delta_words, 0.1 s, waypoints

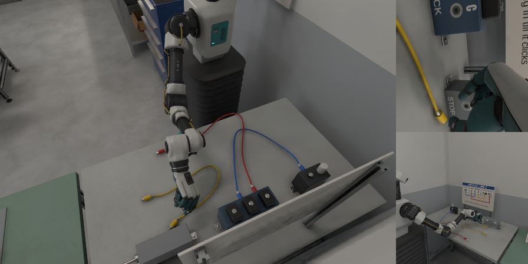R -79 778 258, -38 76 -52, 76 -6 -65, 16, tips 15 25 124, 15 69 125, 7 43 74, -10 40 66, -22 40 59. Base. Camera 1700, -2 80 61, 100 3 0

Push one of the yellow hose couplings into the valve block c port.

R left 12 down 15 near 14 tipaway 0 open 1t500500500i501501500m500500499r500500500l501500499 B500500500
